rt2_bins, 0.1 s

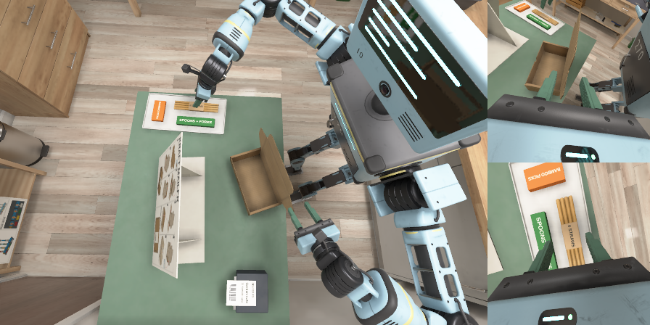R 604 -341 939, 41 -13 -90, -30 -95 0, 62. L 373 210 1091, 6 -84 -55, -100 -8 2, 44. Base. Camera 586 209 1770, -12 -26 -96, -97 25 5

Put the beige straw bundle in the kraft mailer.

0 129 127 123 128 128 128 110 128 128 128 128 128 128 152 128 128 128
